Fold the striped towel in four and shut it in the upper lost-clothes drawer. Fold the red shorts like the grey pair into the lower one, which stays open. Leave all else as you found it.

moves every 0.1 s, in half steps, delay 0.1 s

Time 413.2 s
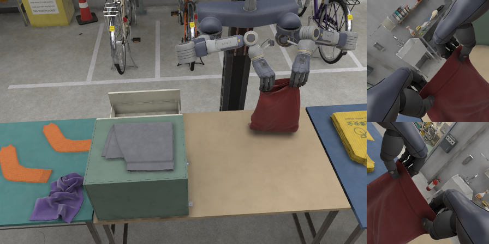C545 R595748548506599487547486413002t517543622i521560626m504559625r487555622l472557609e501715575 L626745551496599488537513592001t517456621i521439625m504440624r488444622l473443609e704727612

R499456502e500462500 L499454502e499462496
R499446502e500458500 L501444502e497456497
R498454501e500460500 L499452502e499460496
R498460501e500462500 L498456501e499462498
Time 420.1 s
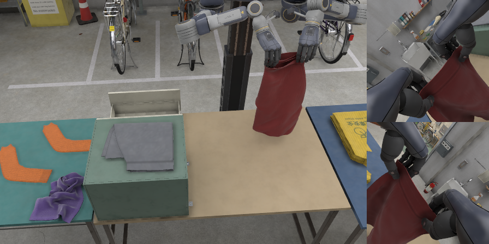C545 R595713548506599487547486413002t517543622i521560626m504559625r487555622l472557609e502686572 L626710550496599488537513592001t517456621i521439625m504440624r488444622l473443609e704691612

hold
hold
B500499500
B499495500
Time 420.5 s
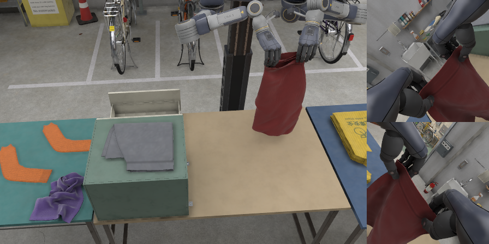C545 R595713548507599488547486413002t517543622i521560626m504559625r487555622l472557609e502686572 L626710551496599488537513592001t517456621i521439625m504440624r488444622l473443609e704691612

B498489500
B497482500
L491496505500500500500 B496476500
B494470500
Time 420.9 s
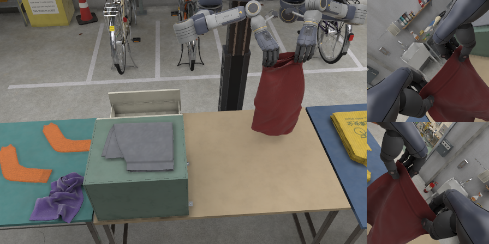C545 R591713548506599488547486413002t517543622i521560626m504559625r487555622l472557609e498686573 L623710551496599488537513592001t517456621i521439625m504440624r488444622l473443609e700691612

B493464500
B493459500
B492454500
B491449500
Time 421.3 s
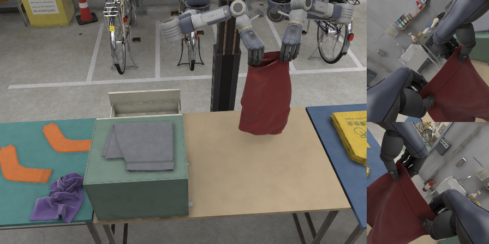C545 R575713551507599488547486413002t517543622i521560626m504559625r487555622l472557609e482686575 L606710553496599488537513592001t517456621i521439625m504440624r488444622l473443609e684691614

B490445500
B489441500
B488438500
B488435500
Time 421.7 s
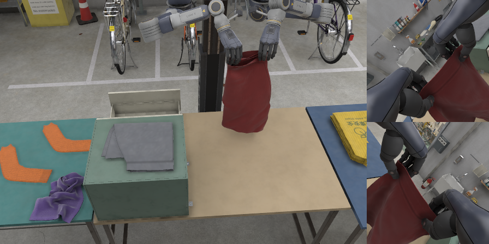C545 R551713553506599488547486413002t517543622i521560626m504559625r487555622l472557609e458686578 L582710556496599488537513592001t517456621i521439625m504440624r488444622l473443609e660691617

B488433500
B488432500
B488432500
B488431500
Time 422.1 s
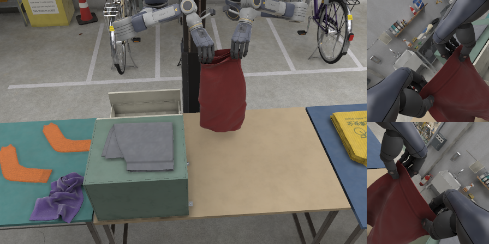C545 R521713557507599488547486413002t517543622i521560626m504559625r487555622l472557609e428686581 L552710560496599488537513592001t517456621i521439625m504440624r488444622l473443609e631692621

B487431500
B487432500
B488434500
B489437500
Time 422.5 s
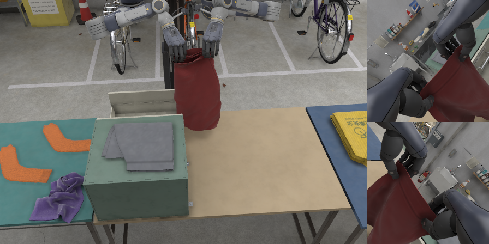C545 R490713561507599488547486413002t517543622i521560626m504559625r487555622l472557609e398686585 L521710563496599488537513592001t517456621i521439625m504440624r488444622l473443609e600692625

R501500502 B489440500
B490443500
B490446500
B491450500
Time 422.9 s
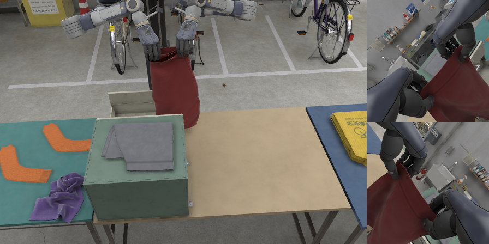C545 R463713564507599488547486413002t517543622i521560626m504559625r487555622l472557609e371686588 L494710567496599488537513592001t517456621i521439625m504440624r488444622l473443609e573692628

B492455500
B493461500
B494467500
L507498502 B495472500
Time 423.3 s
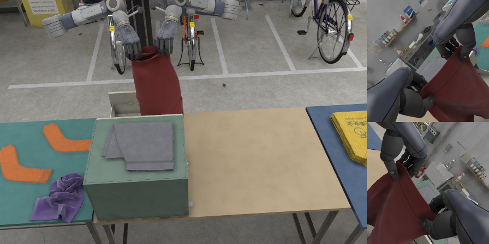C545 R442713567507599488547486413002t517543622i521560626m504559625r487555622l472557609e350686591 L473710569496599488537513592001t517456621i521439625m504440624r488444622l473443609e552692631

B496478500
B497485500
B498491500
hold
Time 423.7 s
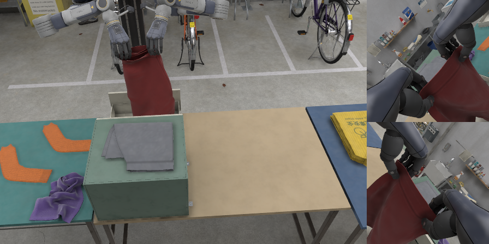C545 R432713568507599488547486413002t517543622i521560626m504559625r487555622l472557609e340686592 L463710570496599488537513592001t517456621i521439625m504440624r488444622l473443609e542692632

hold
hold
hold
hold
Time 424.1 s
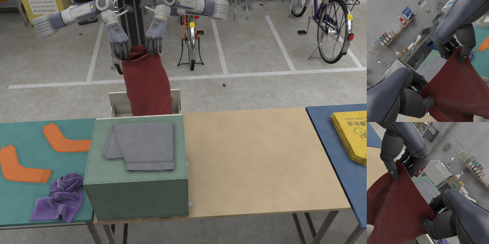C545 R432713568507599488547486413002t517543622i521560626m504559625r487555622l472557609e339686592 L463710571496599488537513592001t517456621i521439625m504440624r488444622l473443609e541692632

hold
hold
hold
hold
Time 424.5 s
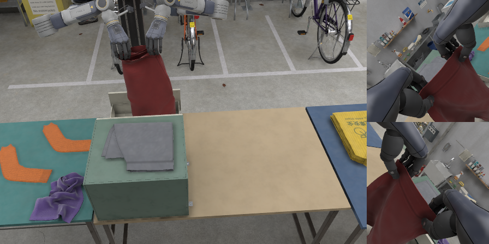C545 R432713568507599488547486413002t517543622i521560626m504559625r487555622l472557609e339686592 L463710571496599488537513592001t517456621i521439625m504440624r488444622l473443609e542692632

hold
L499498502
hold
hold
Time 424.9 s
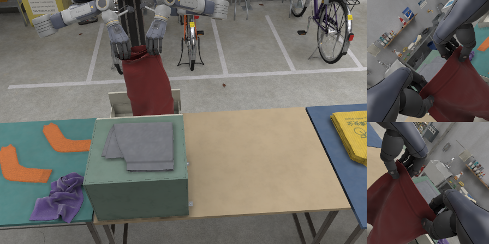C545 R432713568506599488547486413002t517543622i521560626m504559625r487555622l472557609e339686592 L463710571496599488537513592001t517456621i521439625m504440624r488444622l473443609e541692632

hold
hold
hold
hold
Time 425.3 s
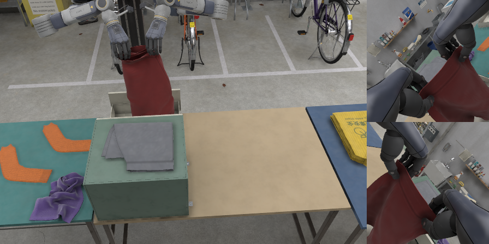C545 R432713568507599488547486413002t517543622i521560626m504559625r487555622l472557609e339686592 L463710571496599488537513592001t517456621i521439625m504440624r488444622l473443609e541692632

hold
hold
hold
hold
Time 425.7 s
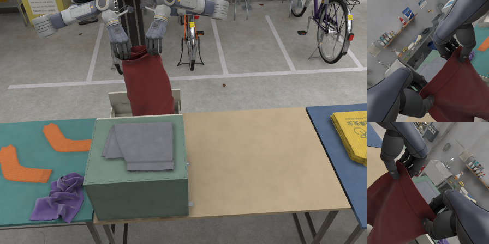C545 R432713568507599488547486413002t517543622i521560626m504559625r487555622l472557609e339686592 L463710571496599488537513592001t517456621i521439625m504440624r488444622l473443609e541692632

hold
hold
hold
hold
